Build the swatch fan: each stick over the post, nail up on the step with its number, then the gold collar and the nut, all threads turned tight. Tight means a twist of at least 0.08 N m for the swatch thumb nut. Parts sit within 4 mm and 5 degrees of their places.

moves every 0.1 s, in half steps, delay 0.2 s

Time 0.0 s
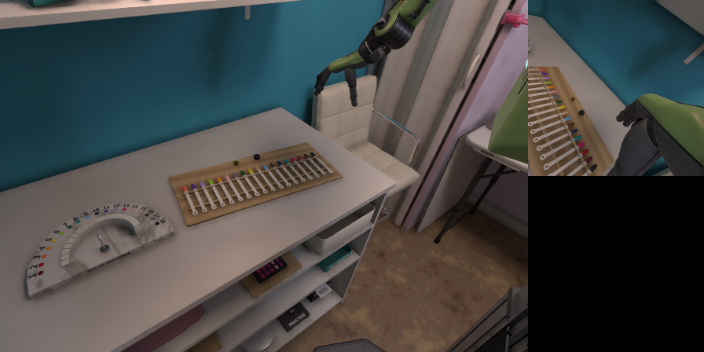C540 R557596455500600500418500557096t515488623i521606624m504606625r487607622e616486440

hold
Rm500498500
Ri498500500m500481499r500489501
Ri496500500m500456485r500458494
Ri495500500m502445462r502437467
Rm502459456r503450448
Ri498500500m502483469
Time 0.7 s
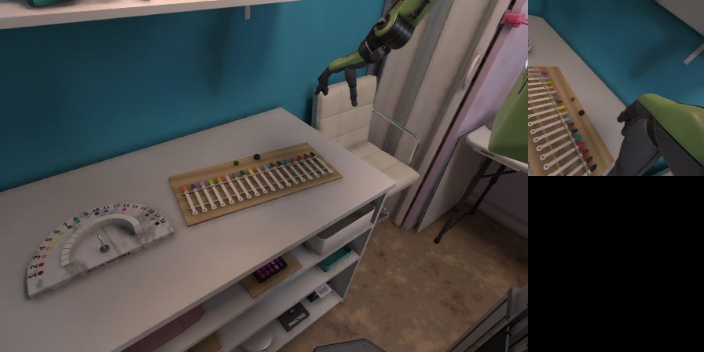C540 R557596456500600500418500557086t515488623i518605624m504572617r487577620e616486440

Rr501496479
Rm500499494r500499493
Rt500501500i500499500m500500496r500500495
R506496526496498502500t500509501i500491501m500500497
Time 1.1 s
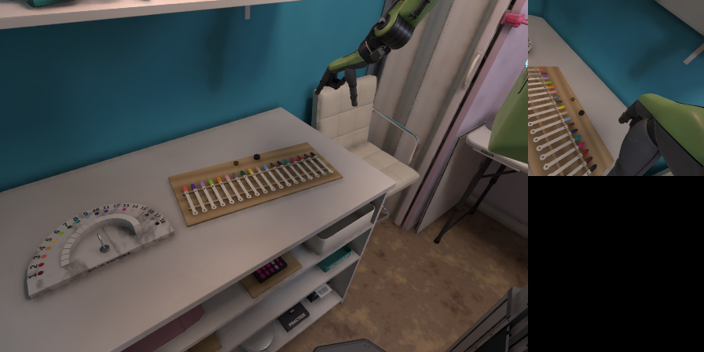C540 R557596456500600500418500557072t515488623i516605624m506544578r490540570e616486440

R518490565494496505500t500513501i500489501r500501498
R530484590492494506500t500514499i500485495
R539480594492492506500t500512493i500486489
R542472593494494505500t500513486i500486483
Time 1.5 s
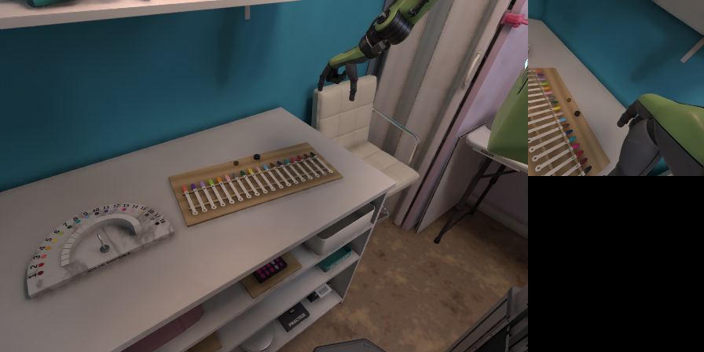C540 R560594467497600496416500555052t515501624i516592624m506544575r490540566e623488440

R543466586495494504500t501511485i501489488
R547462579495494504500t501512489i501490494
R551456573495496503500t501512495i501490499
R558454570495496503500i502488500
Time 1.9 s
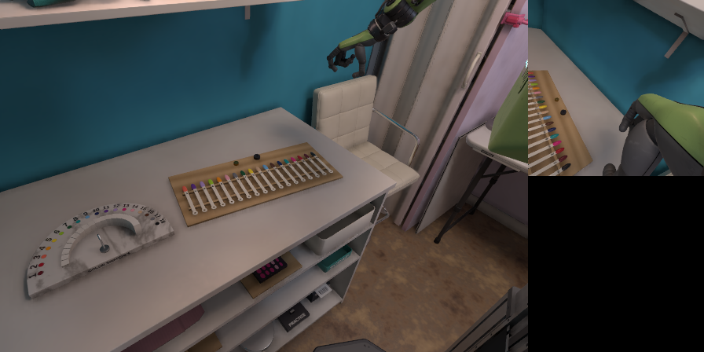C540 R569587485493599491414499551028t516516608i516575608m506544575r490540566e630491439

R563450563497494504500t501510499i501495500
R566448555497494504500i501495500
R570446548497494504500i500497500
R572442543t500499500i500497499
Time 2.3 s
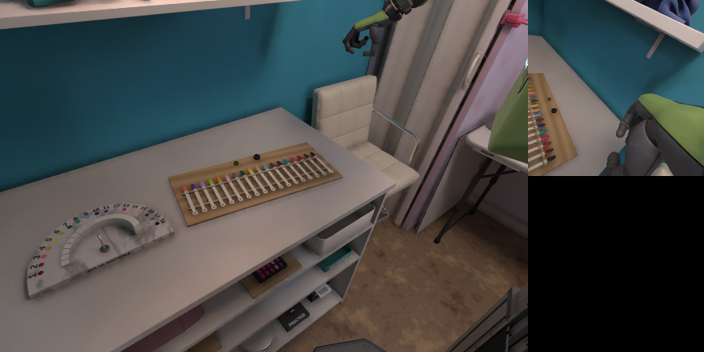C540 R582577499491599488412498548011t517529607i518565608m506544575r490540566e633493439

R571440541502498499500t500504497i501489495m500500497r500500498
R566436539504500498500t500502500i500499500m500500499r500500501
R558432538506502495500t501506498i501494498m500500499r500500499
R550426540507504492500t500500501i499505502m500500502r500500501
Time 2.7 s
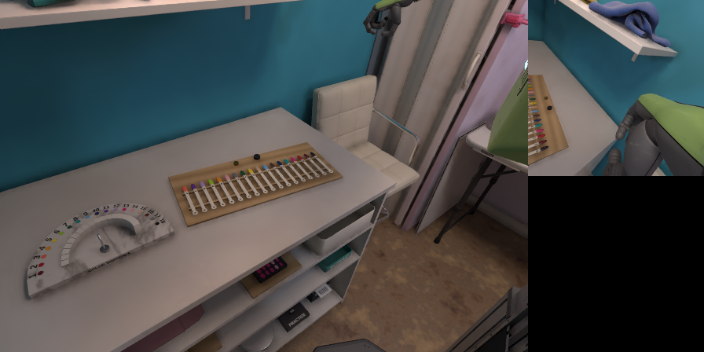C540 R597564509491599489411497546003t517532605i519558606m506544573r490540565e635494438

R538418542511506490500t500499501
R524438531509506491500
R509470514
hold
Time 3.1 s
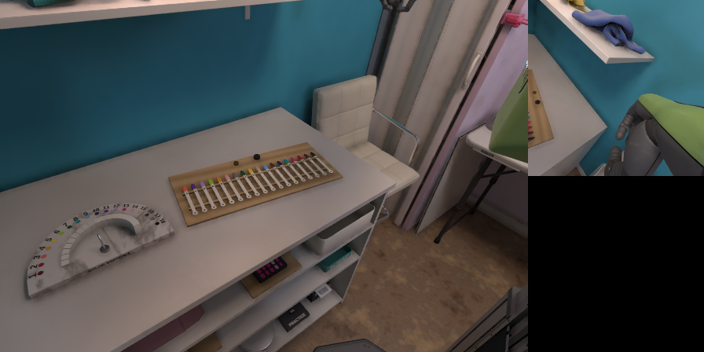C540 R606548517496600495413498549005t518532606i518562608m506544574r490540566e631493439

hold
hold
R499502498
R499508498e500508500
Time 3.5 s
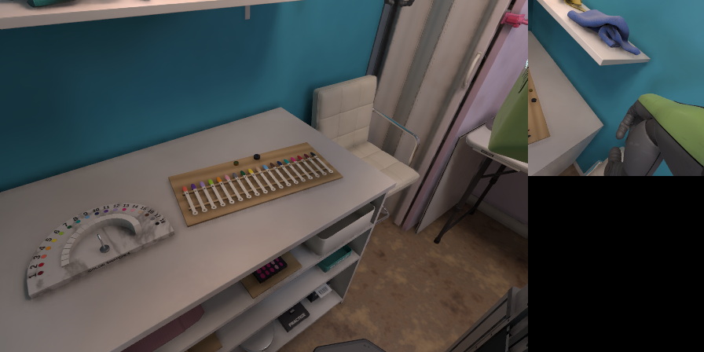C540 R606548518496600496413499549006t518532606i518562608m506544574r490540566e631493439

R499514498e500516500
R500522500e500524500
R500528500e500530500
R500534500e500536500
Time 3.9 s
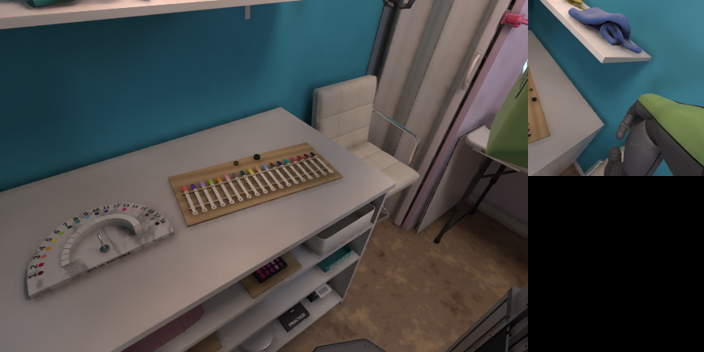C540 R606551518496600496413499549006t518532606i518562608m506544574r490540566e631496439

R499540498e500540500
R499546498e502542499
R499550498e503544501
R500548500e502544499
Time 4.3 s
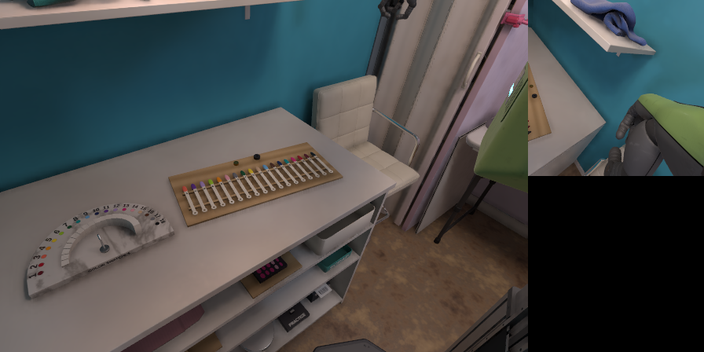C540 R606560517496600496413499549006t518532606i518562608m506544574r490540566e631504439

R500542500e500544500
R500542500e500544500
R500542500e500544500
R499546498e502544499
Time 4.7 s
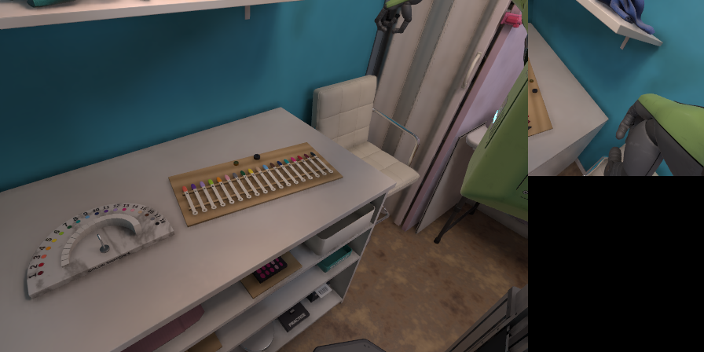C540 R606569518496600496413499549006t518532606i518562608m506544574r490540566e631513439

R499542498e500542500
R500542500e500542500
R500538500e500542500
R500542500e500542500
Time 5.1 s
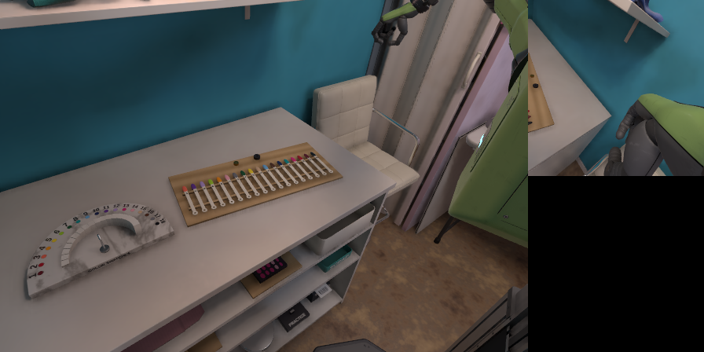C540 R606579518496600496413499549006t518532606i518562608m506544574r490540566e631522439

R500540500e500542500
R499540498e500542500
R499538498e500540500
R500538500e500540500
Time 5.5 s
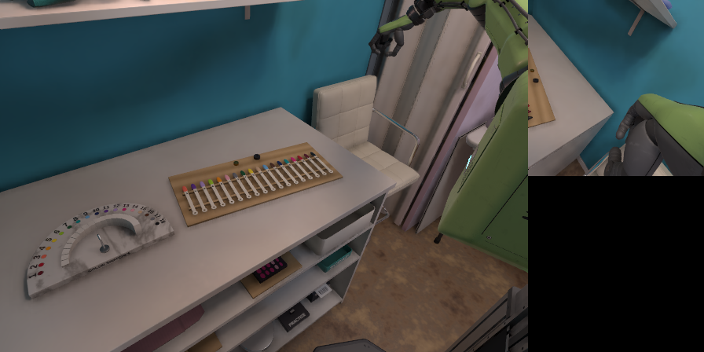C540 R606588518496600496413499549006t518532606i518562608m506544574r490540566e631531439

R500542500e500542500
R500544500e500542500
R499542498e500542500
R499540498e500542500
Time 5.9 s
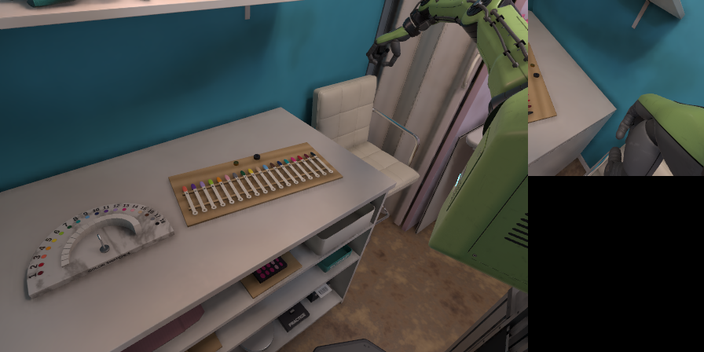C540 R606597518496600496413499549006t518532606i518562608m506544574r490540566e631540439

R500542500e500542500
R500540500e500542500
R500542500e500542500
R500540500e500542500
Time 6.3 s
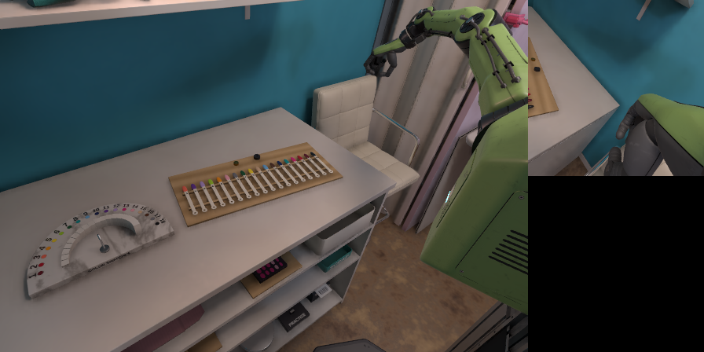C540 R606605518496600496413499549006t518532606i518562608m506544574r490540566e631547439

R499540498e500542500
R497540499e500542500
R497542499e500542500
R500540500e500542500
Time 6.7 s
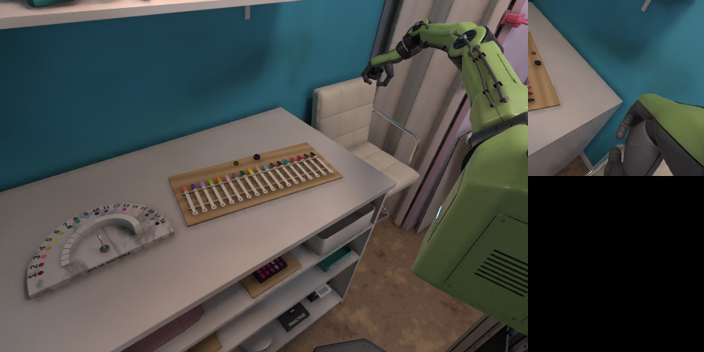C540 R606613517496600496413499549006t518532606i518562608m506544574r490540566e631556439

R500540500e500542500
R500542500e500542500
R500544500e500542500
R500542500e500542500
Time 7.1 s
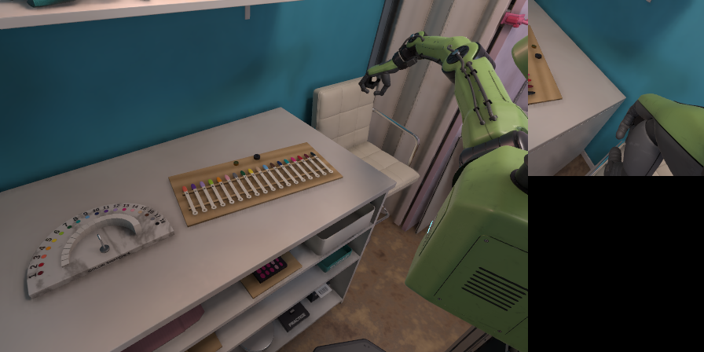C540 R606623518496600496413499549006t518532606i518562608m506544574r490540566e631567439

R500542500e500542500
R500540500e500542500
R499538498e500542500
R499530498e498540501
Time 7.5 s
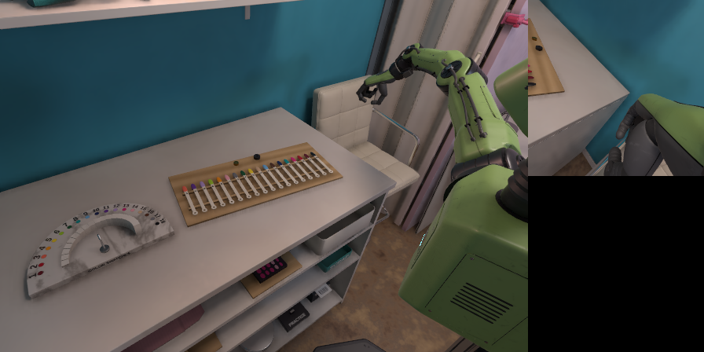C540 R606632518496600496413499549006t518532606i518562608m506544574r490540566e631576439

R500522500e498532501
R500516500e498522501
R499510498
R499504498
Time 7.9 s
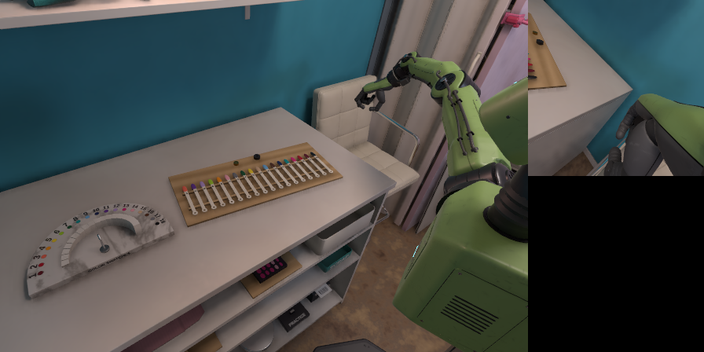C540 R606638518496600496413499549006t518532606i518562608m506544574r490540566e631583439

hold
hold
hold
B499500505
B498500515
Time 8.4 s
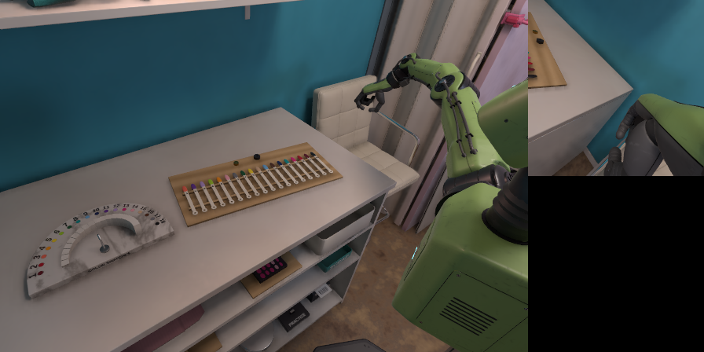C540 R606638518496600496413499549006t518532606i518562608m506544574r490540566e631583439

B496500528
R495500498 B494500540
B493500550
B492500559
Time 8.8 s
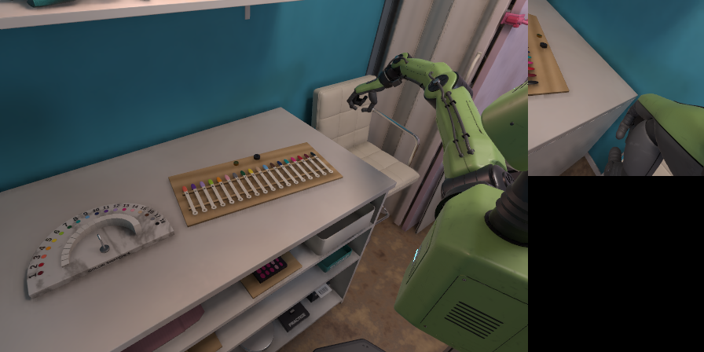C540 R593638516496600495410499543006t518532606i518562608m506544574r490540566e623583440

R497498499 B490499566
B489499572
B489499576
R499500498 B489499578
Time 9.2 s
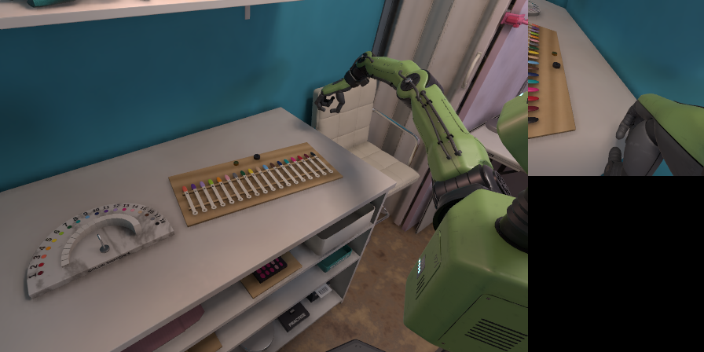C540 R557638509497600495403499525006t518532606i518562608m506544574r490540566e602583440

R499502498500498500500 B488499580
R499500498 B488499579
B489499576
B490499571
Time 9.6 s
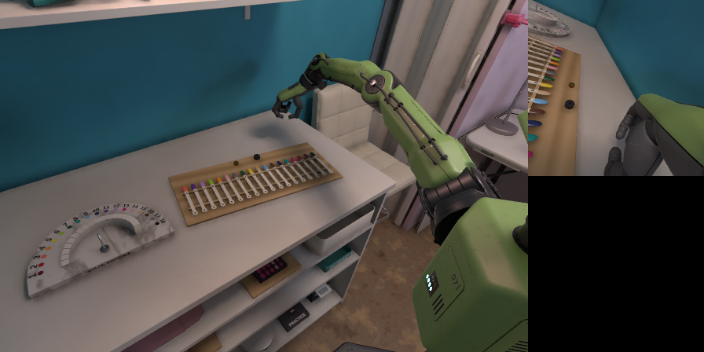C540 R517638490499600494400499501006t518532606i518562608m506544574r490540566e577583434

B491499564
R501500502 B492499556
B493499547
R503500501 B495500537
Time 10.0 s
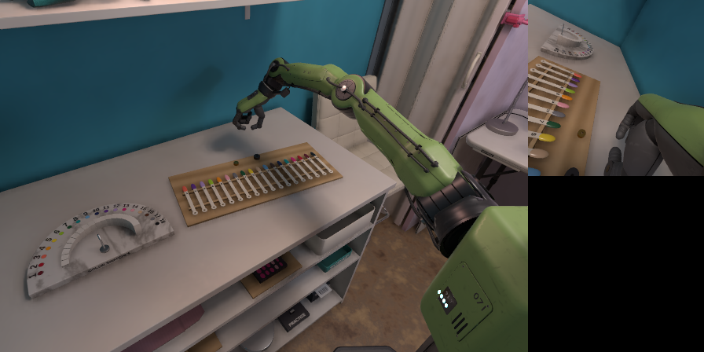C540 R487638469500600494402499482006t518532606i518562608m506544574r490540566e557583425

B496500525
R502500504500502500500 B498500513
R504500505 B497500505
R504500503 B491500502
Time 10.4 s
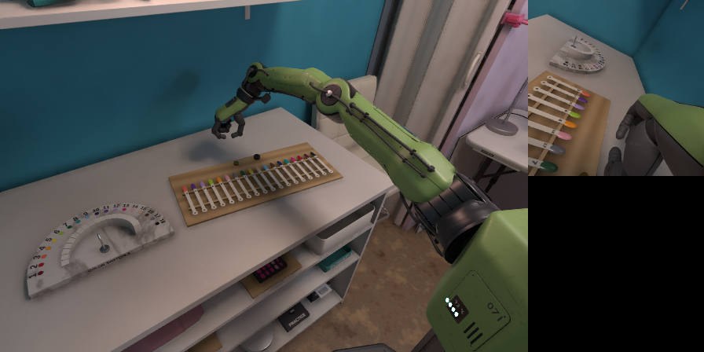C540 R477638458501600494403499474006t518532606i518562608m506544574r490540566e550583420

B481500503
B471500504
B461500505
B452500506
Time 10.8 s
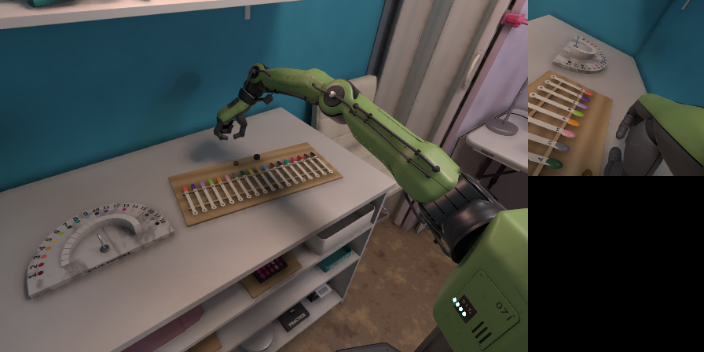C540 R482639458501600494404499473006t518532606i518562608m506544574r490540566e556583420

B445499508
B440499510
B435499510
B432499509
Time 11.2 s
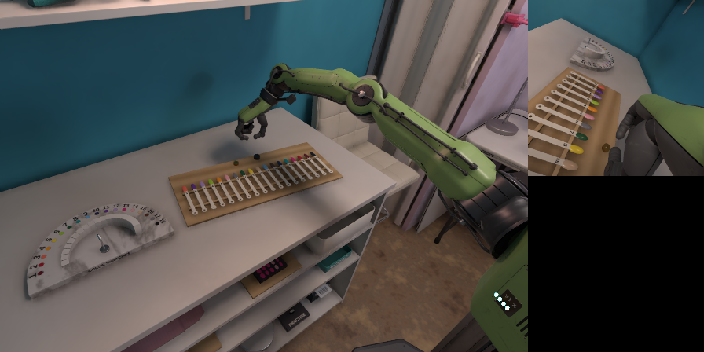C540 R501638459501600494404499471006t518532606i518562608m506544574r490540566e575583423

B430499510
B430499510
B432499510
B436499509
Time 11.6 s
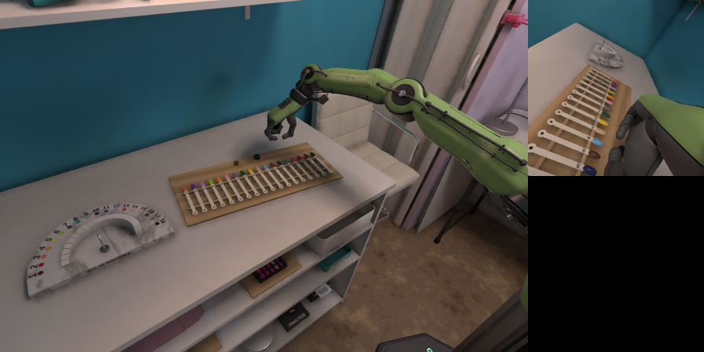C540 R526638461501600494405499468006t518532606i518562608m506544574r490540566e601583427

B440500508
B446500508
B453500508
B462500508
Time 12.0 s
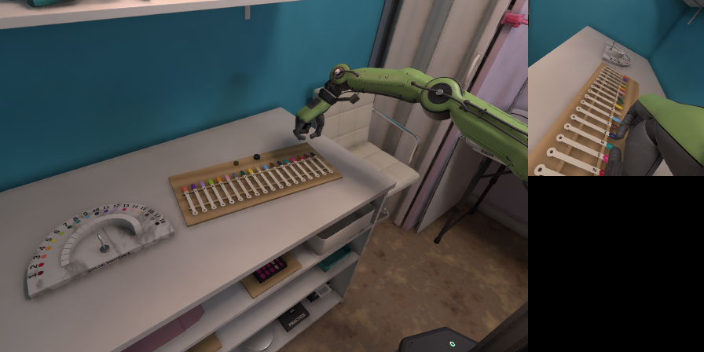C540 R548638463501600494406499466006t518532606i518562608m506544574r490540566e623583431

B471500505
B481500503
B491500502
hold
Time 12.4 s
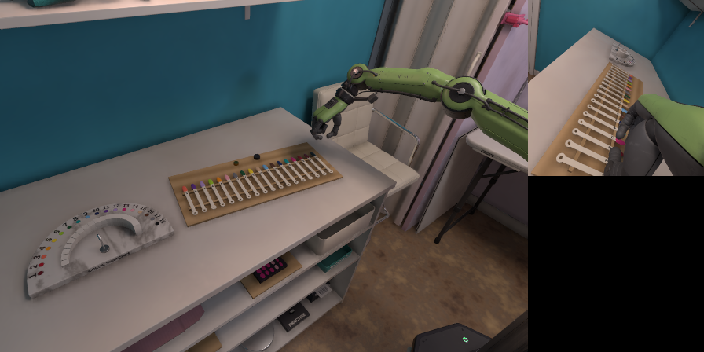C540 R558638464501600494407499464006t518532606i518562608m506544574r490540566e634583434

hold
B500500500
R504504503
R516532515500502500500
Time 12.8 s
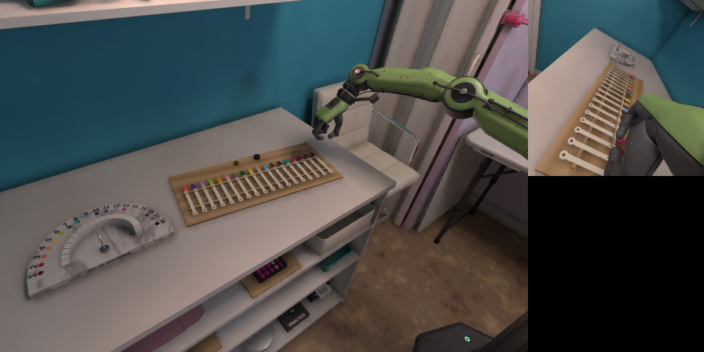C540 R558638464501600494407499464006t518532606i518562608m506544574r490540566e635583434

R529564524498506501500
R536582529498508501500
R538576528
R526546516501504502500
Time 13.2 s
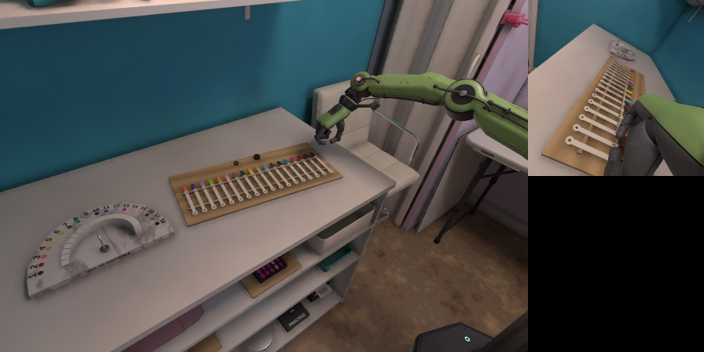C540 R562647468501600494406499467006t518532606i518562608m506544574r490540566e637586436

hold
hold
hold
R500500500 B501500500
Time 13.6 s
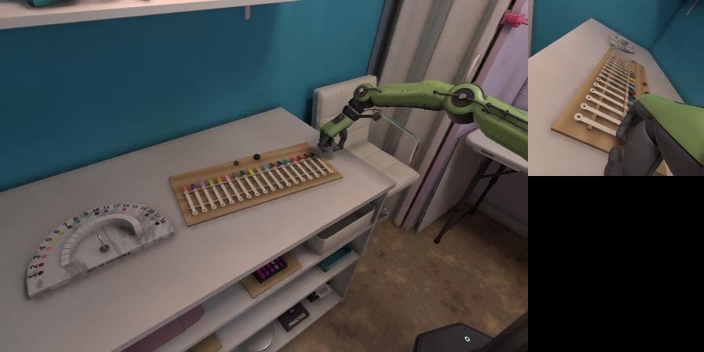C540 R566656471500600494405498469006t518532606i518562608m506544574r490540566e641590439

B509500505
B521500512
B529500517
B524500515
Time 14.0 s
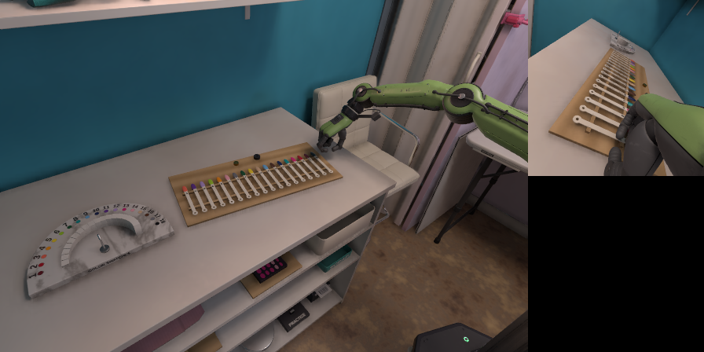C540 R562655468499600493405497468006t518532606i518562608m506544574r490540566e636590437

B511500508
hold
hold
hold
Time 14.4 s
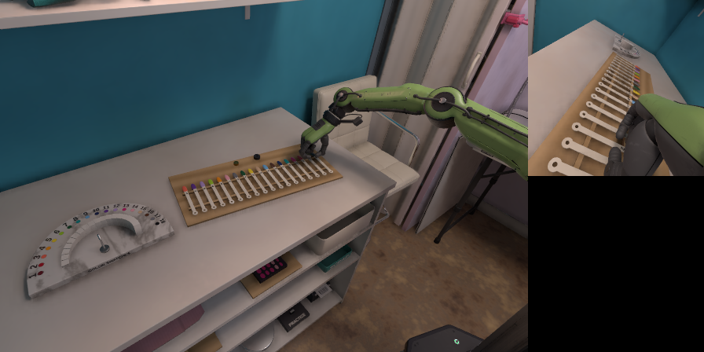C540 R550656461500600494406498465006t518532606i518562608m506544574r490540566e627590433

hold
hold
hold
hold
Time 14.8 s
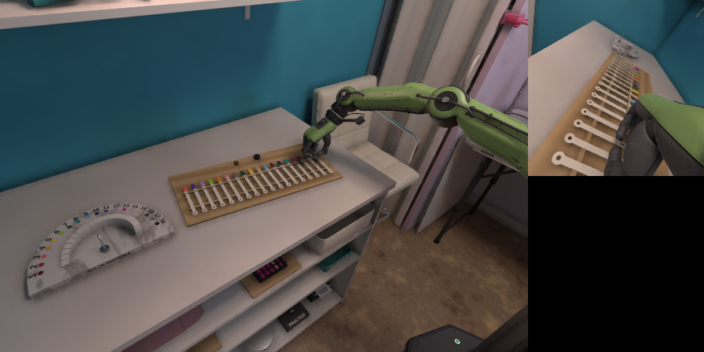C540 R551656462500600494406498465006t518532606i518562608m506544574r490540566e627590433

hold
R499518498503500501500
R500532496505498502500
R503534496505498502500
